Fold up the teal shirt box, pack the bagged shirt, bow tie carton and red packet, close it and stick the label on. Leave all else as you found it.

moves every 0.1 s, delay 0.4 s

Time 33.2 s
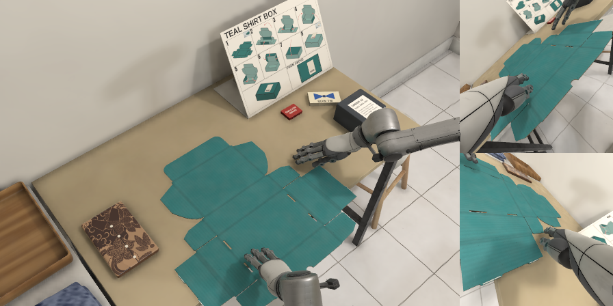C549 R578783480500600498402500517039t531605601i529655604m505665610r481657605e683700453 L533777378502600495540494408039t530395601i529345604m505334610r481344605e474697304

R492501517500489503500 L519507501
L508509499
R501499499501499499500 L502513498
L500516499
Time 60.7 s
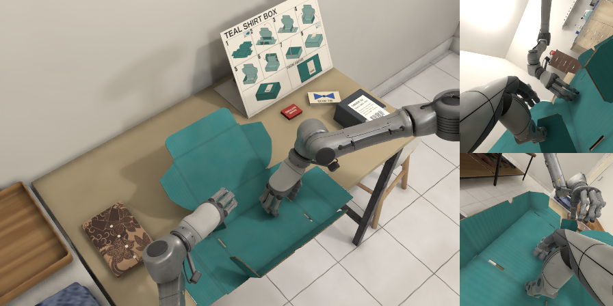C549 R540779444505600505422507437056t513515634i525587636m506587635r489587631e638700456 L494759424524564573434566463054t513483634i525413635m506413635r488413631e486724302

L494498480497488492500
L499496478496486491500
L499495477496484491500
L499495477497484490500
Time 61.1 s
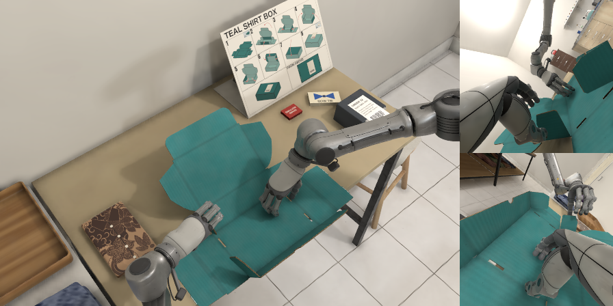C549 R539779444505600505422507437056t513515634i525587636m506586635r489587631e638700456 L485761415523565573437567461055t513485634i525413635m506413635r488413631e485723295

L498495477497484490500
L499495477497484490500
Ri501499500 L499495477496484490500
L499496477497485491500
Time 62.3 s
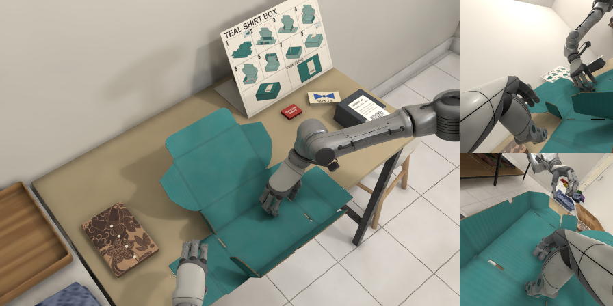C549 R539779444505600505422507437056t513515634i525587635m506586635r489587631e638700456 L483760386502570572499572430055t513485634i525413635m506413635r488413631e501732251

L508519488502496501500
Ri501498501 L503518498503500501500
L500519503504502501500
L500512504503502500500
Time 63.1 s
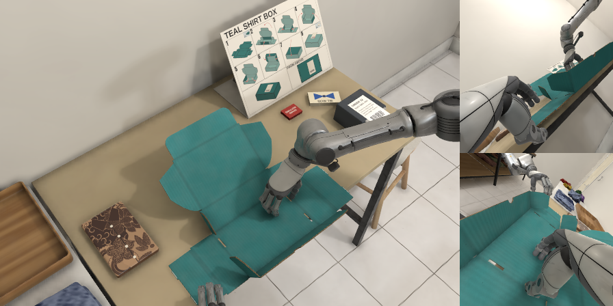C549 R539779444505600505422507437056t513515634i525587635m507586635r489587631e637700456 L492779370489566575510576435055t513485634i525413635m506413635r488413631e535750241

L498502504501500500500
L496503508
L493501514
L491498518500501500500
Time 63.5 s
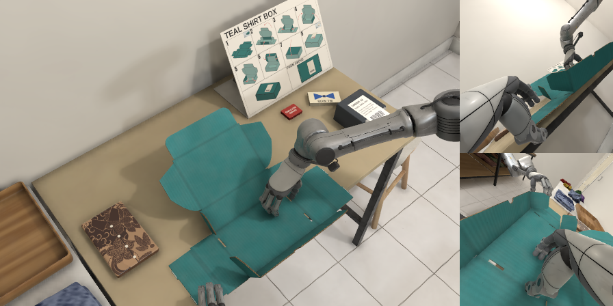C549 R540779444505600505422507437056t513515634i525587636m507586636r489587631e637700456 L492779371489565575510576436055t513485634i525413635m506413635r488413631e536751241

Ri501498500 L493495515
L496491508500502500500
Rm499500500 L498479504500504500500
L500467504500507501500
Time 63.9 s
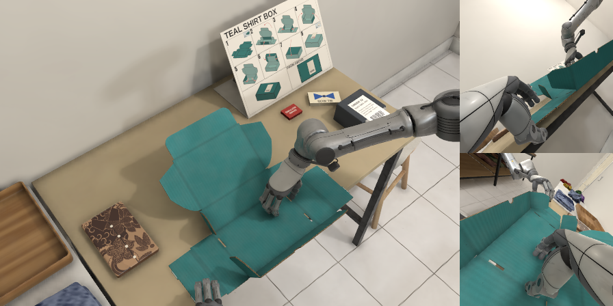C549 R540779444505600505422507437056t513515634i525587636m507588635r489587631e637700456 L489780375489564576510577437055t513485634i525413635m506413635r488413631e534752245

L506458507500510501500
Rm500499500 L514455510500512500500
Rm500499501 L521456514500513500500
Ri501499501 L526459518500514500500t500498500
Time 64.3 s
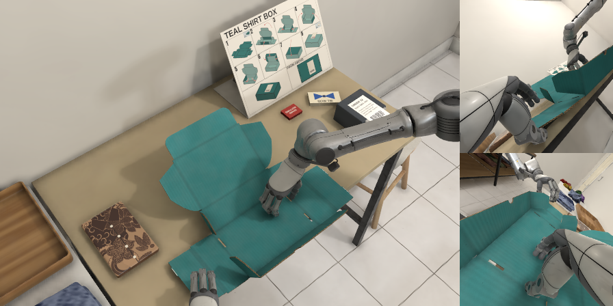C549 R540779444505600505422507437056t513515634i525587635m506588635r489587631e637700456 L487774378493564576507577436056t513486634i525413635m506413635r488413631e527750247

L531466522500514499500
L534472525500514499500
L538480528500513500500t500497500
Rm501499500 L540488529500513500500
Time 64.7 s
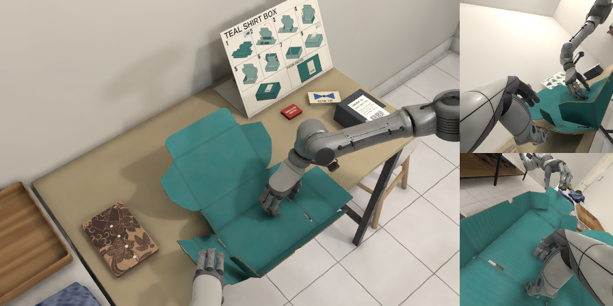C549 R539779444505600505422507437056t513515634i525586635m506587635r489587631e637700456 L494756383506564576495577436057t512487634i525413635m506413635r488413631e511738246

L541497529500514500500
L536503527500513500500t501497500
L517503515499509500500
Ri501500500 L493500499499505500500
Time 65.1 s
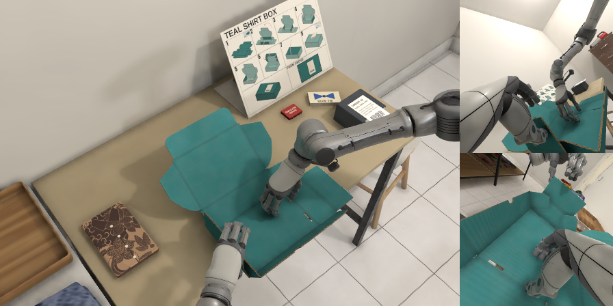C549 R539779444505600505423507437056t513515634i525586636m506587635r489587631e637700456 L509746394520564574483576438057t513486634i525413635m506413635r488413631e497729255

L472497486498502501500
L461496480498500501500
Rm499500500 L456494478497499501500
Rm499500501 L456494477497499501500
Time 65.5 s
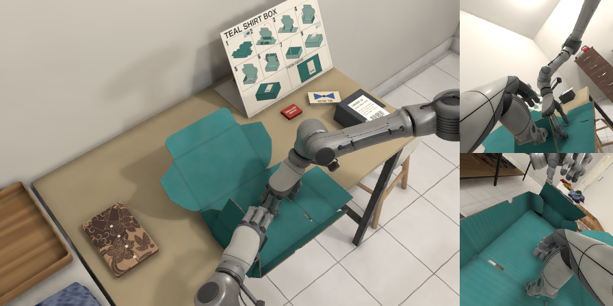C549 R539779444505600505422507437056t513515634i525586636m507587635r489587631e637700456 L520747402531565570474576441056t513485634i525413635m506413635r488413631e491727268

L457494477497499501500t500501500e493477486
L460494479497498502500
L476494489496495502500
L496495500494490502500t500501500
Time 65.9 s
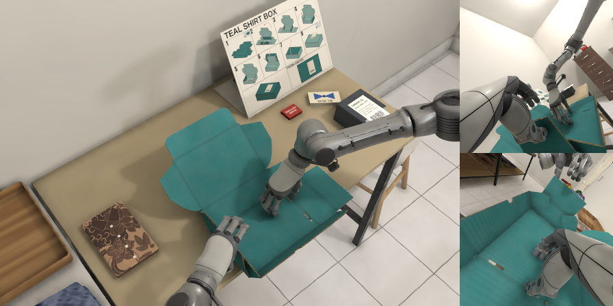C549 R539779444505600505422507437056t513515634i525586635m507587635r489587631e638700456 L505745394531567567472574439054t513484634i525413635m506413635r488413631e486717262

Ri501500501 L511495510493486502500
L518495514492483502500
L521494515492482502500
L520494514493483502500
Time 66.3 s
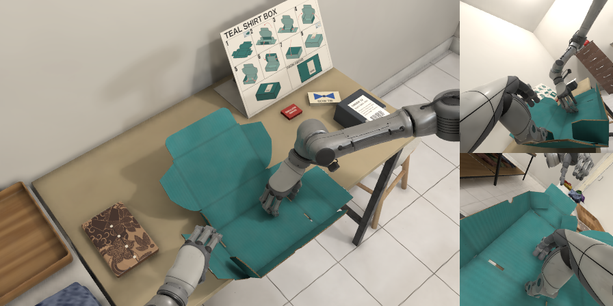C549 R539779444505600505422507437055t513515634i525586635m507586635r489587631e638700456 L489743386526572565474570433055t513484634i525413635m506413635r488413631e484708256

L513496509496490502500
hold
hold
L501499500500500500500
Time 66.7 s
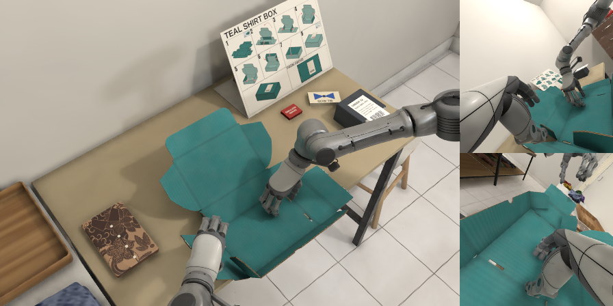C549 R540779444505600505422507437056t513515634i525587635m506587635r489587631e638700456 L494741391511579561488562422055t513485634i525413635m506413635r488413631e483707255

hold
hold
L501500501
hold
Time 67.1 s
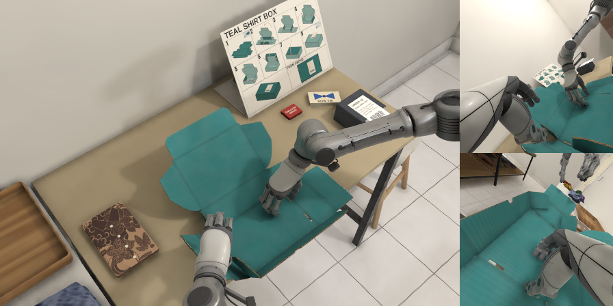C549 R539779444505600505423507437056t513515634i525586635m506586635r489587631e638700456 L497741393504581559495559419055t513485634i525413635m506413635r488413631e482707257

L501500501
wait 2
L509502507496494499500t499504500i500497500m500497500r500496500
L517504512491488498500t499507500i500493500m500493500r500493500
Rm500501500 L521504514488486498500t498510500i500490500m500490500r500490500
L522504513488486498500t498511500i500489500m500489500r500489500
L521505513488486499500t498511500i500489500m500489500r500489500
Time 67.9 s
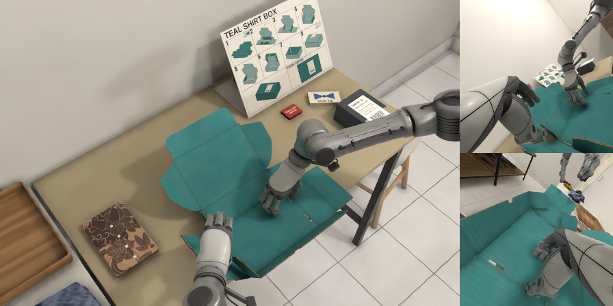C549 R539779444505600505423507437056t513515634i525586635m506587635r489587631e638700456 L497741393504581559495559419055t513485634i525413635m506413635r488413631e482707258

L520505513488486499500t498511500i500489500m500489500r500489500
L520504513488486498500t498510500i500493501m500489500r500489500e498507548
L520505513488486498500i500496501m500493500r500493500e501508550
L520506512488486498500i500497500e505510551
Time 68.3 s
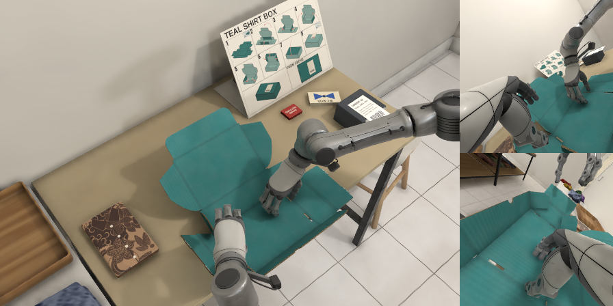C549 R540779444505600505422507437056t513515634i525587635m506587635r489587631e638700456 L503743397498588548510548413071t512493634i525405635m506405635r488405631e479706269

Ri502500501 L522506511488487498500t500501500e508511550
L525508508487488496500e511510548
L528510505487489495500e513510545
Rm500500501 L529512503487490494500
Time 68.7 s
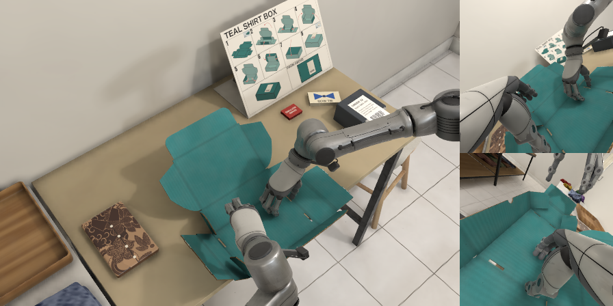C549 R540779444505600505422507437056t513515634i525587635m507587635r489587631e638700456 L511745402493595532530532410099t509506634i525392636m506391636r488391631e478710289

Ri501499501 L528513502487490493500
L524513501488491493500
Rm500499500 L520514501491493495500
L513520501494496497500
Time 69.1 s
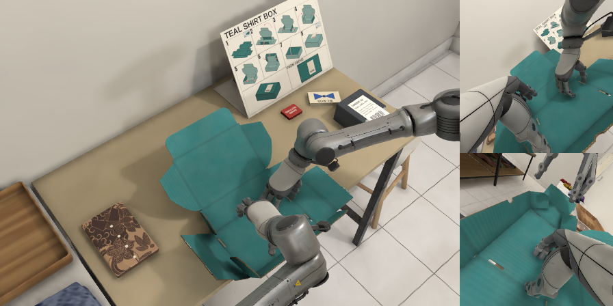C549 R540779444505600505422507437056t513515634i525587636m507587635r489587631e638700456 L522750405495599511549512414102t509508634i525390635m506389635r488389631e482714308

L507527500497498498500
Ri500499500 L501532501e506511495
L497532504499500499500e504508495
L493527509497500498500e503504500
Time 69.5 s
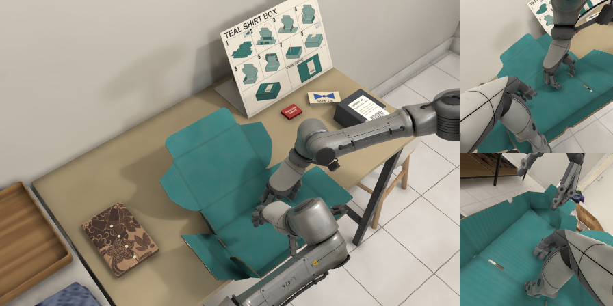C549 R540779444505600505422507437056t513515634i525587636m507587636r489587631e638700456 L533756405505600495561493421102t509508634i525389635m506389635r488389631e489719321

Ri501498500m500501500 L490518512495500496500
L492509508492500493500
L495504502490500492500
L498502500493500495500t501495502
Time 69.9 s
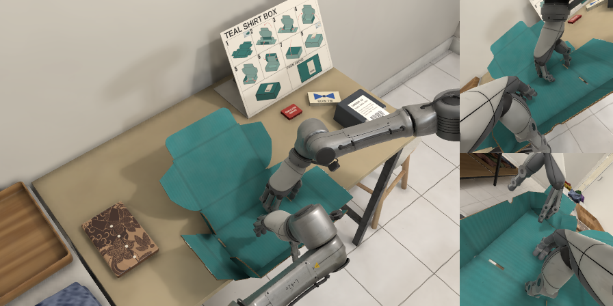C549 R540779444505600505422507437056t513515634i525587635m506586635r489587631e638700456 L534768406507599491562489422102t509508634i525389635m506389635r488389631e492724320

L499500500t501494502
Lt501494502
Lt501493502
Lt501493502
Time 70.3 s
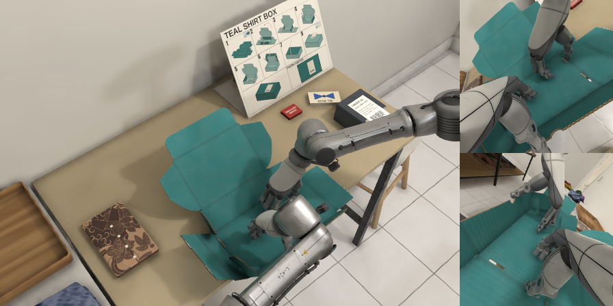C549 R540779444505600505422507437056t513515634i525588635m506587635r489587631e638700456 L531773408516597480560474424104t508513632i525389635m506389635r488389631e492723323

Ri500497501
hold
L500502498498500498500t501495502
Ri501497501 L500505497496500496500
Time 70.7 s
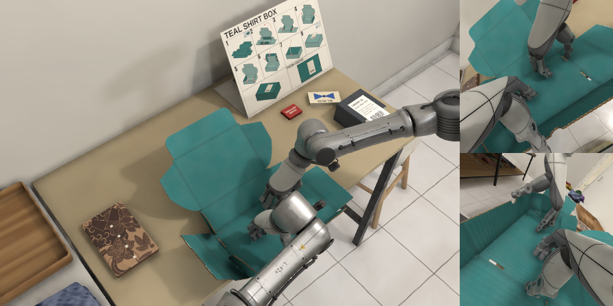C549 R540779444505600505422507437056t513515634i525587635m506586635r489587631e638700456 L531773408518596477560471425104t509510633i525389635m506389635r488389631e492722323

R502506499502500497500 L501510497496501497500
R501499497502501497500i501496501 L501515498
R503488498 L500515498499500500500t501495501i500498499
R506475500502501499500e506482507 Lt501489503i500501500m501501501r500503500
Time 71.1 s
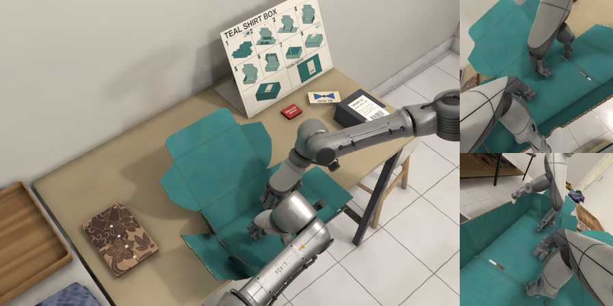C549 R540779444505600505422507437056t513515634i524587635m506587635r489587631e638700456 L531773408519595476559470425103t509508634i525389635m506389635r488389631e492722323

R512467504500503499500i500502499e515477509 L500513496498500498500t501486504i500502500r500505500
R519465507498505499500e523477509 Lt501485505
R523472510496510499500i499503499 L501512496t501484506
R523482511495514499500 Lt501486506i500498500
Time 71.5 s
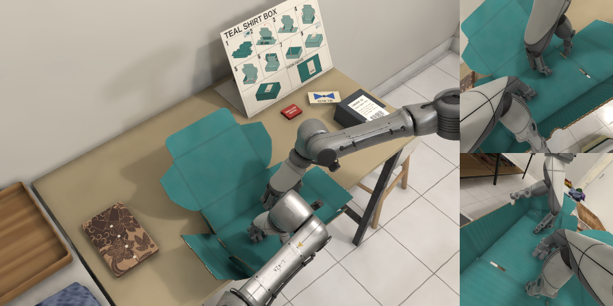C549 R541777443507600506422509438055t513515634i525584636m506587635r489587631e638698456 L532775408520595474559467426104t508516631i525390636m506392634r488389631e493723324

R521490511494517499500 Lt501488505i500497499
R520493511493517499500 Li500497499m501499501
R520495511493517499500 Li500497499
R520495511493517499500 Lt501492503
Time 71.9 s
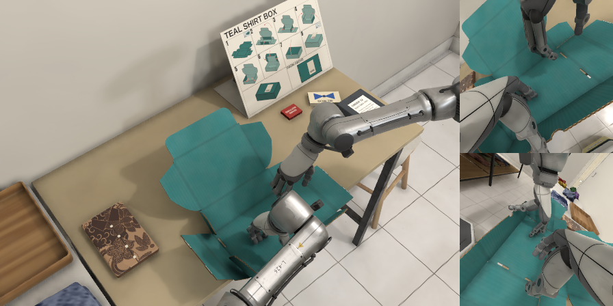C549 R548764446508600503417509445056t513515634i525586635m506587635r489587631e647689460 L531776408520595475559468426104t508518629i525394637m506392634r488394631e493723324

R519496507493517500500 Lt501493502
R517497503492517501500 Li500497499m501499501
R516500499492516501500 Lt501492503
R515501496492515502500
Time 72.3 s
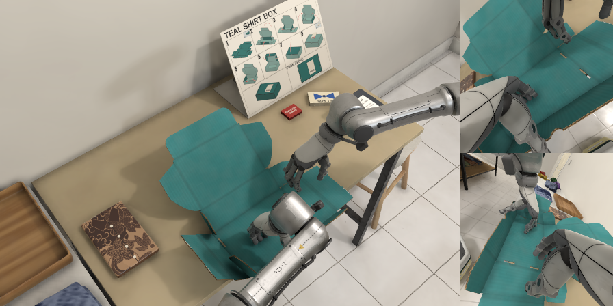C549 R557760450509599492406505466056t513515634i525587635m506587635r489587631e660687461 L532775408520595476559469426104t508515631i525392636m506392634r488394631e492723323

R514502494491515503500e524500495
R514503492491516503500 Li500496499m501498501
R514503492491516503500
R514503491491516503500
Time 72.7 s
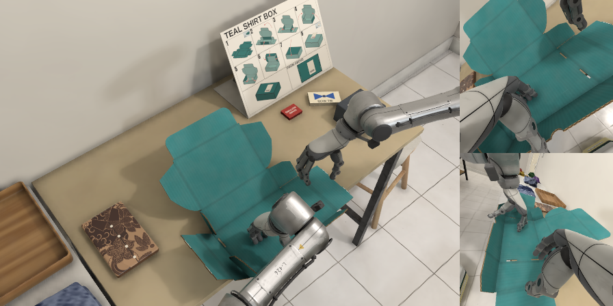C549 R564759452504598479401502490056t513515634i525587635m506587635r489587631e671686460 L532775408520595476559469426104t508517630i525392636m506392634r488394631e492723323

R514504492491515503500 Lt501493502
R514504491491515504500
R514504491491516504500
R514503490490516503500
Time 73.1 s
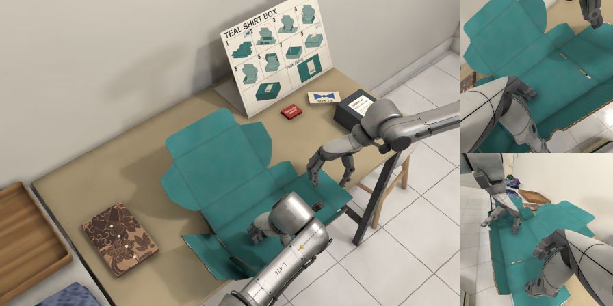C549 R570759449496595468401499510056t513515634i525587635m506587635r489587631e682687457 L532775408519595476559469425104t508516631i525392636m506392635r488394631e492723323

R513504491491515503500
R512505490491515504500
R509506490492515504500
R506508491492515504500
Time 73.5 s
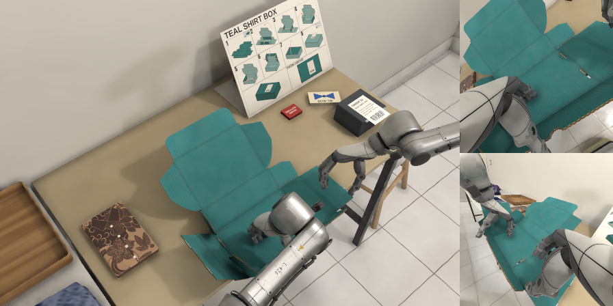C549 R576761445480589458407497536056t513515634i525587635m506587635r489587631e694693451 L532776408519595476559469425104t508514632i524393636m506392635r488394631e492723323

R501511490493514504500
R496514489494513504500
R491518489495514505500
R488521488495515505500
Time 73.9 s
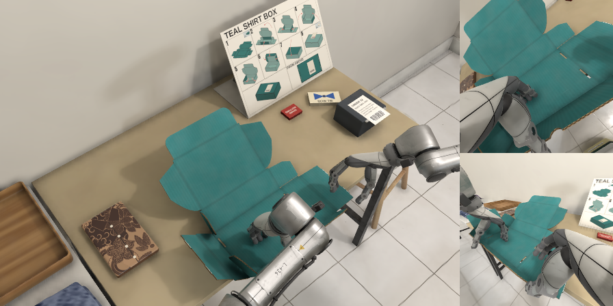C549 R581762441468582453416498554056t513515634i525587635m506587635r489587631e705702443 L532776408519595476559469425104t508513632i524392636m506392635r488394631e492723323

R490517491496512504500
hold
R498502499
hold
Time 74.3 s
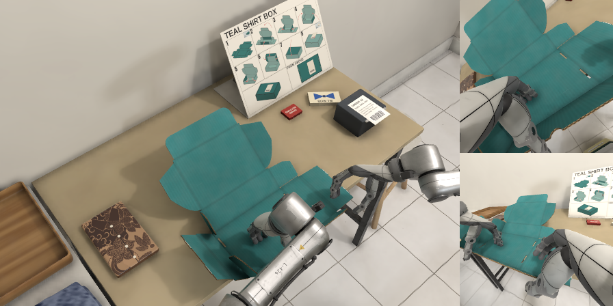C549 R580767437452574454431499572056t513515634i525587635m506587635r489587631e709721430 L532776408519595476559469425104t508513632i524393636m506392635r488394631e492723323

hold
hold
R498500500
hold
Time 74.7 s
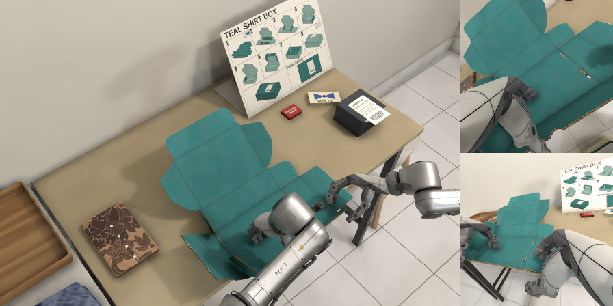C549 R577771435444571457439500579056t513515634i525587635m506587635r489587631e708733420 L532776408519595476559469425104t508513632i524393636m506392635r488394631e493723323

R498501500
hold
R499500500
hold
R498501500
R493505499
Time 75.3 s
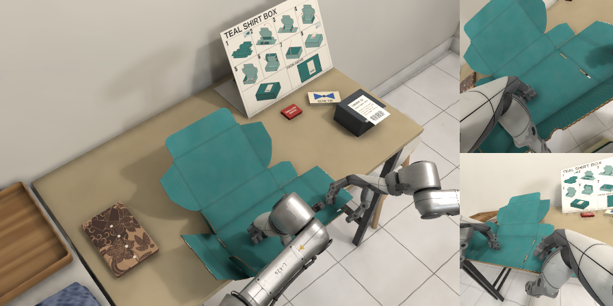C549 R577772435444571457439500579056t513515634i525587635m506587635r489587631e707733420 L532776408519595476559469425104t508513632i524393636m506392635r488394631e493723323

R488506501
R488500509
R487492517
R482487521
R475485518
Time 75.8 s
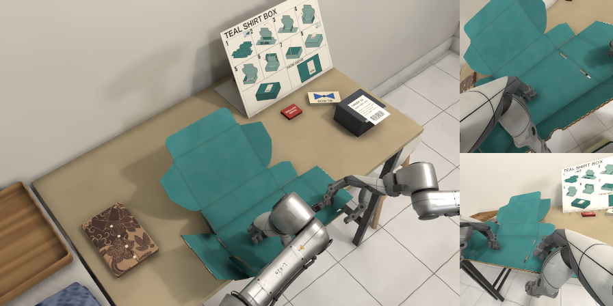C549 R575773434444571457438500579056t513515634i525587635m506587635r489587631e706734420 L532776408519595476559469425104t508513632i524392636m506392635r488394631e493723323

R468486510t500502500e471500518
R465489500t500503500
R464493488t501504500
R467498478
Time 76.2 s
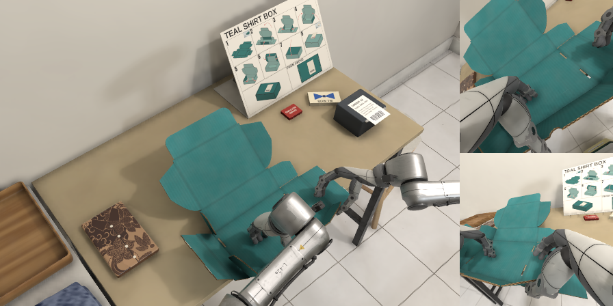C549 R568770441444571456438500579058t512513634i525587635m506587635r489587631e700733426 L532776408519595476559469425104t508513632i524393636m506393635r488394631e492723323

R474504469t501504500
R483507468
R492505480
R501501499t500499501
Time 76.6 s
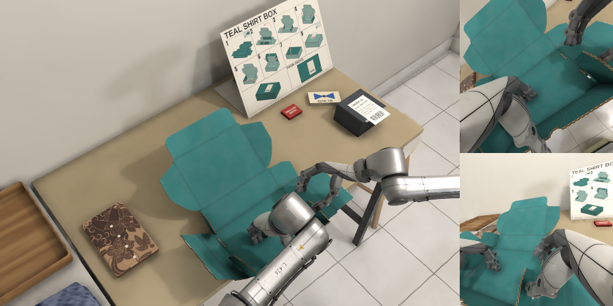C549 R554766440444571456438500579056t513514634i525587635m506587635r489587631e687735430 L532776408519595476559469425104t508513632i524393636m506393635r488394631e492723323

R511496522
R520493535501499501500t500498500e521473522
R524493533506496502500t500498500
R525496524510493503500
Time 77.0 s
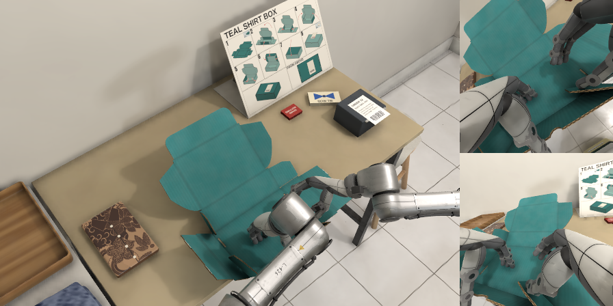C549 R548768430444571457438500579053t513518634i525587635m506587635r489587631e680744424 L532776408519595476559469425104t508513632i525392636m506392635r488394631e492723323

R525498517513491505500
R525499515515490505500
R525500515516490505500
R525500515515490506500
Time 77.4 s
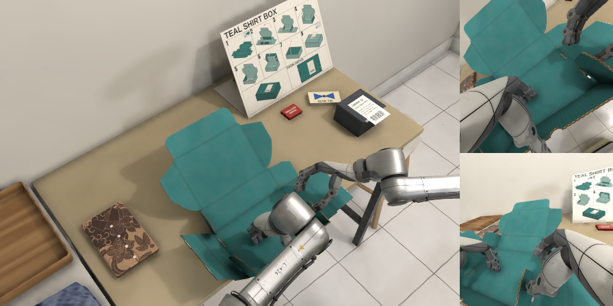C549 R555765441444572458437496577055t513516634i525587635m506587635r489587631e687735431 L532776408519595476559470425104t508513632i525393636m506393635r488394631e492724323

R524500514514490505500
R519500513513491505500
R509500511510493504500
R499501509509494503500
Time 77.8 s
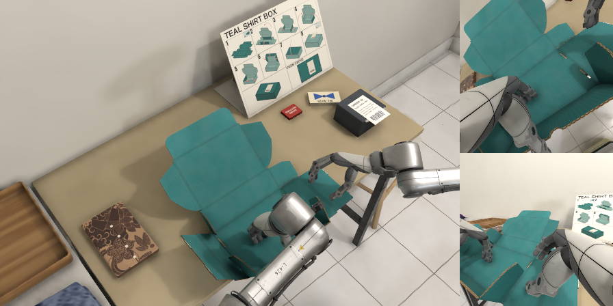C549 R566765448444576466428476565055t513515634i525587635m506587635r489587631e698726433 L532776408519595476559469425104t508513632i525393636m506393635r488394631e492724323

R490501512510493503500
R485502514512491504500
R483502516514490505500
R482503516515490505500
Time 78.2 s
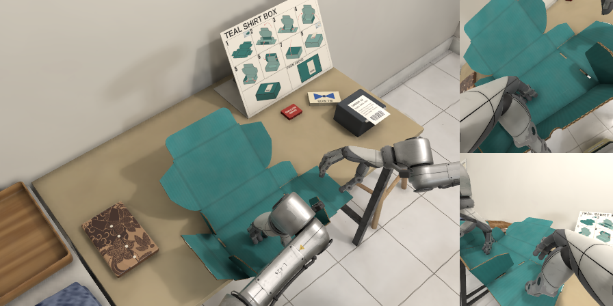C549 R574765455442577474422458547055t513515634i525587635m506587635r489587631e705718435 L532776408519595476559469425104t508513632i525393636m506392635r488394631e492724323

R482503516516490505500
R482503516515490506500
R482503516515490506500
R482503516515490505500
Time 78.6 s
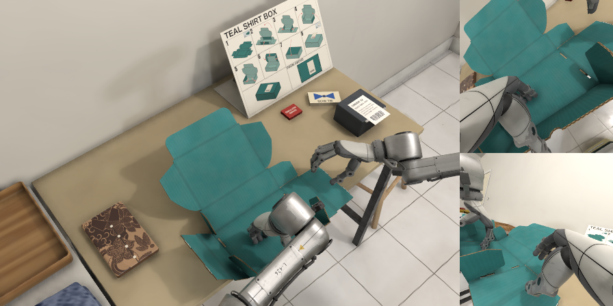C549 R568766461440578480421446528055t513515634i525587635m506587635r489587631e698715441 L532776408519595476559469425104t508513632i524393636m506393635r488394631e492724323

R481503516516490505500
R482503517516490505500
R482503517515490505500
R482503516514490505500
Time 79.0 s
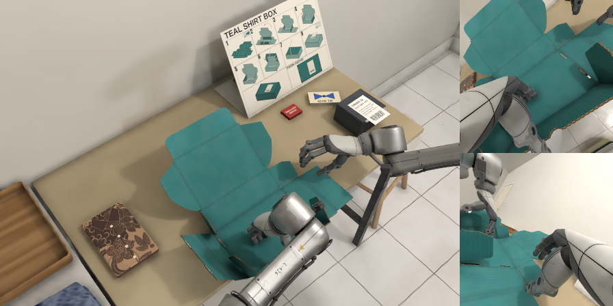C549 R560767469436576488424435502055t513515634i524587635m506587635r489587631e687714446 L532776408519595476559470425104t508513632i524393636m506393635r488394631e492724323

R483505515513491504500
R484507513511493503500
R485510508506497502500
R488511504
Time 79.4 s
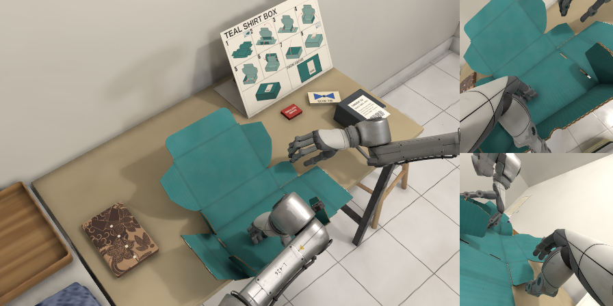C549 R553768476431572495431432476055t513515634i525587635m506587635r489587631e675715449 L532776408519595476559470425104t508513632i524393636m506393635r488394631e492724323

R493507502501500500500
hold
R500500500
hold
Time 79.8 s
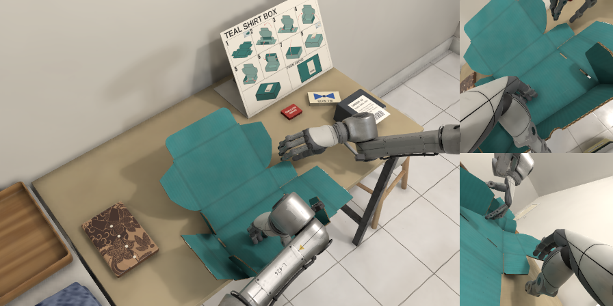C549 R546772481428569498437432462055t513515634i524587635m506587635r489587631e662717450 L532776408519595476559470425104t508513632i525393636m506393635r488394631e492724323

hold
R495501498
R490502495
R484501488
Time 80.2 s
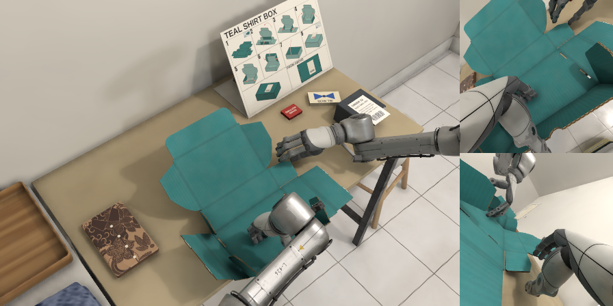C549 R545773481428569498437433461055t513515634i524587635m506587635r489587631e659718449 L532776408519595476559469425104t508513632i525393636m506393635r488394631e492724323

R481497483
R487492482
R494487483
R499480479
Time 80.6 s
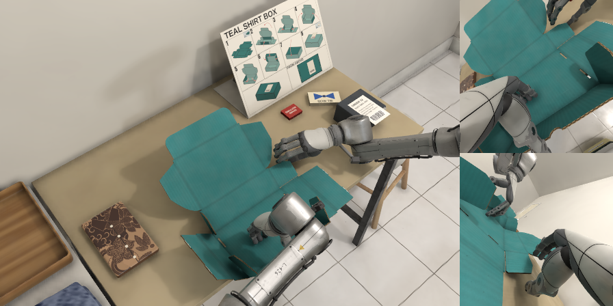C549 R543773480428569498437433462055t513515634i524587635m506587635r489587631e658718449 L532776408519595476559469425104t508513632i525393636m506393635r488394631e492724323

R499476475
R493478474t500503499
R484483476
R472491478
